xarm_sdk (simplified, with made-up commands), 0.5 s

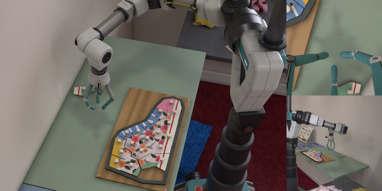R 523 -198 77, 8 -3 -100, 87 -49 9, 29, tips 0 -21 199, 18 10 199, -18 10 200. Base. Camera 462 1004 1420, -7 -68 -73, -100 9 1
arm.set_servo_cartesian([523.4, -198.5, 77.1, 175.1, -0.7, 60.9])
arm.set_gripper_position(140)
arm.move_thumb(0.0, -21.1, 199.5)
arm.move_index(17.9, 10.4, 199.4)
arm.move_middle(-17.8, 10.3, 199.7)
base.move(0.0, 0.0, 0.0)

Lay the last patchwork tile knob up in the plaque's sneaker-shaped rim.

arm.set_servo_cartesian([581.1, -339.3, 70.7, 172.9, -1.6, 60.9])
arm.set_gripper_position(141)
arm.move_thumb(0.0, -21.1, 199.4)
arm.move_index(17.7, 10.2, 199.3)
arm.move_middle(-18.3, 10.9, 199.0)
